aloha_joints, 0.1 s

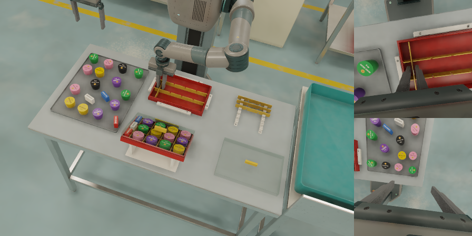R joints -7 117 16 124 -63 81 -143, 415 -437 234, 0 0 -100, 0 -100 0, 128. L joints 96 13 -105 112 -90 75 -81, 484 -25 20, 0 0 -100, -2 100 0, 17. Torso joints 638. Base. Camera 1521 318 1277, -57 -13 -81, -33 94 8
[1.670, 0.225, -1.833, 1.948, -1.572, 1.310, -1.412, 0.13, -0.127, 2.050, 0.277, 2.161, -1.103, 1.413, -2.491, 1.00, 0.638, 0.000, 0.000, 0.000]

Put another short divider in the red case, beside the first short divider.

[1.677, 0.227, -1.827, 1.953, -1.564, 1.315, -1.411, 0.13, -0.127, 2.049, 0.276, 2.162, -1.103, 1.413, -2.491, 1.00, 0.638, 0.000, 0.000, -0.001]
